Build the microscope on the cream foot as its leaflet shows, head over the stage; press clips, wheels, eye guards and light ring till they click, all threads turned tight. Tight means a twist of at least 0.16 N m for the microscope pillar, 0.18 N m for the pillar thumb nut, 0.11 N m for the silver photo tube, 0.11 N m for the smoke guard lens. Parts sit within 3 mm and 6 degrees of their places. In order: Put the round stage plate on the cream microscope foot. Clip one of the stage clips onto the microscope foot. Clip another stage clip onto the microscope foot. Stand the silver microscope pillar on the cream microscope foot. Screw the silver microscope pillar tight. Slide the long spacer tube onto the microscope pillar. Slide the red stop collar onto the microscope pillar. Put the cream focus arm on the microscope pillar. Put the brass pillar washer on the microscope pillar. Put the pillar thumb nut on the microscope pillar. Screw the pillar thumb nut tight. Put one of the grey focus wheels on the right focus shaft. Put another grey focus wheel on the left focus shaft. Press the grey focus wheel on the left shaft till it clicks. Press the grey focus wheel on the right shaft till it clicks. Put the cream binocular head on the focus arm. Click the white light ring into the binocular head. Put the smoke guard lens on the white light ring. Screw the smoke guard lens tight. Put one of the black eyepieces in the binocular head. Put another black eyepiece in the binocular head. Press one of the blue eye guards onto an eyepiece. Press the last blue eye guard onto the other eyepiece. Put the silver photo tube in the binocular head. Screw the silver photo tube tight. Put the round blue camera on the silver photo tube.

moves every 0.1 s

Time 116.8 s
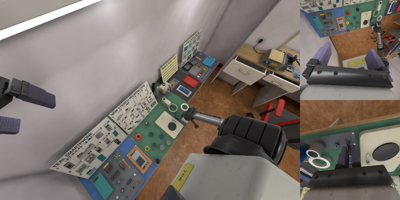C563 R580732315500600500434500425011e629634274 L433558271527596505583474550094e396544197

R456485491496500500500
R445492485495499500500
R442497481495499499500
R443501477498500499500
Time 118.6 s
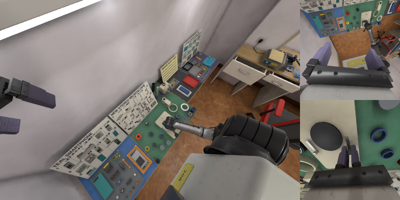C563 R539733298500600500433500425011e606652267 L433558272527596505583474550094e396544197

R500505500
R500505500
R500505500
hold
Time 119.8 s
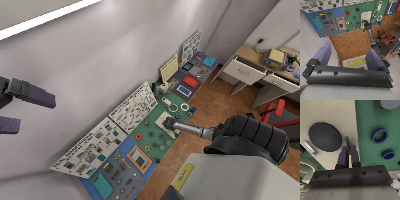C563 R539734298500600500433500425011e605652267 L433558271527596505583474550094e396544197

hold
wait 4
R501501499
R501503499
R501504499
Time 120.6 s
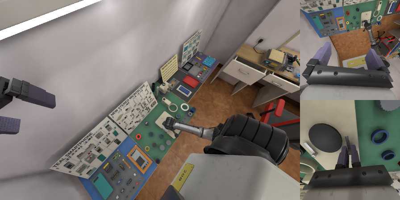C563 R539734298500600500433500425011e605652267 L433558271527596505583474550094e396544197

R500503500
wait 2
R500500500
R499498500
R499498501
R498499502
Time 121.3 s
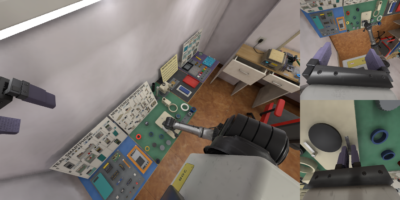C563 R539734298500600500433500425011e605652267 L433558271527596505583474550094e396544197

R499502502
R499504500
hold
hold
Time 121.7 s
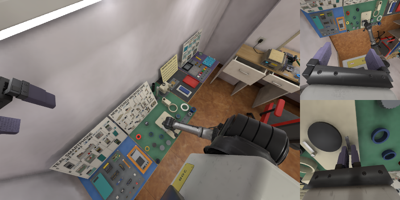C563 R538734298500600500433500425011e605652267 L433558272527596505583474550094e396544197

hold
R500500499
R500498499
hold
R502499501
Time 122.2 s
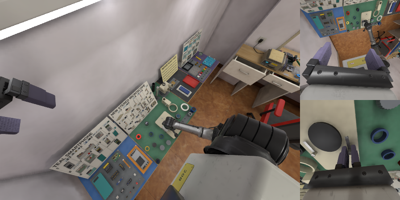C563 R539734298500600500433500425011e605652267 L433558272527596505583474550094e396544197

R502502501
R501504500
hold
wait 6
R499500499
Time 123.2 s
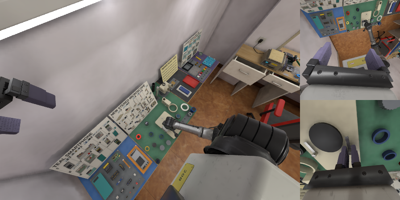C563 R539734298500600500433500425011e605652267 L433558272527596505583474550094e396544197

R499498499
hold
R500499500
hold
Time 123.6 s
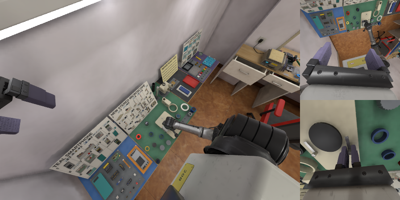C563 R539734298500600500433500425011e605652267 L433558271527596505583474550094e396544197

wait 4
R499500500
R499501500
R499502500
R500503500
hold
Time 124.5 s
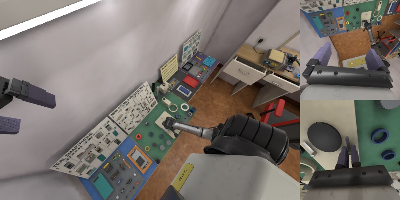C563 R538734298500600500433500425011e605652267 L433558272527596505583474550094e396544197

R500502500
hold
hold
hold
R500502500
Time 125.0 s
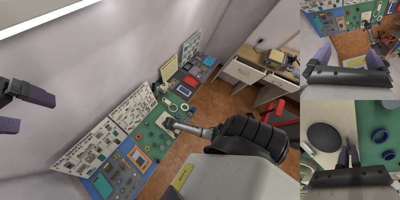C563 R539735298500600500433500425011e605652267 L433558271527596505583474550094e396544197

R500505500
R500508500
R500508500
R500507500
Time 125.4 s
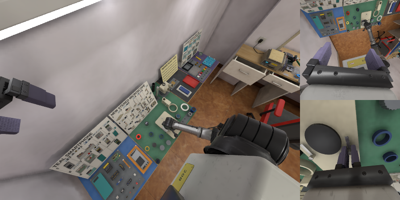C563 R539737298500600500434500425011e604653267 L433558272527596505583474550094e396544197

R500508500
hold
R500507500
hold
hold
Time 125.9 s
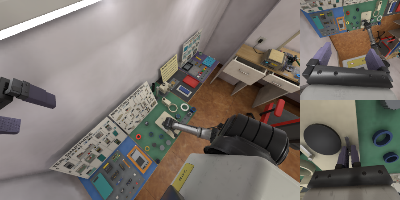C563 R538738298500600500434500425011e603653267 L433558272527596505583474550094e396544197

R500504499
R500501499
R500499500
R500497500
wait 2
R500500500
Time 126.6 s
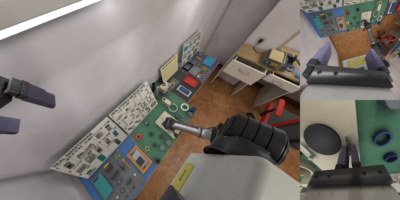C563 R539738298500600500433500425011e604653267 L433558272527596505583474550094e396543197

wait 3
R500500500500500500511
R500499500
R500497500
hold
hold
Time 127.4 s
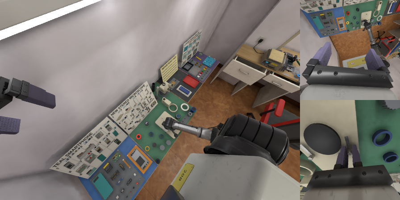C563 R538737298500600500434500425019e604653267 L433558271527596505583474550094e396544197

hold
R500500499
hold
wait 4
R500495500
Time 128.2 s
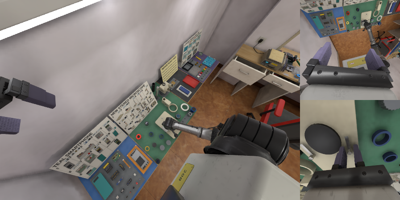C563 R539737298500600500434500425022e604653267 L433558271527596505583474550094e396544197

R500488501500499500500
R497479507500495500500
R492471515499488501523
R485467529498477501500
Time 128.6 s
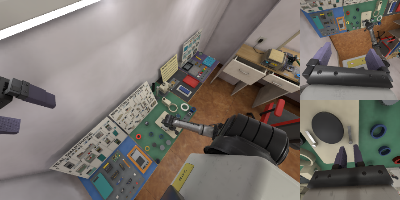C563 R536727302499600499443499418022e606651271 L433558271527596505583474550094e396544197

R481467540498466501500
R480469548497459501500
R481470550496456501500
R483471553496455501500
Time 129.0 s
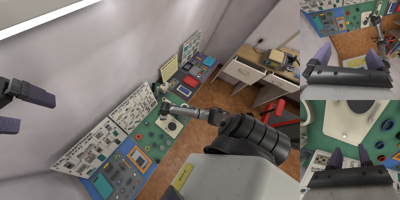C563 R529714321500600495498495400045e603645295 L433558272527596505583474550094e396544197

R484470554496455502500
R485469557498455502500
R486469559500455502500
R487469560502456502500e480478536
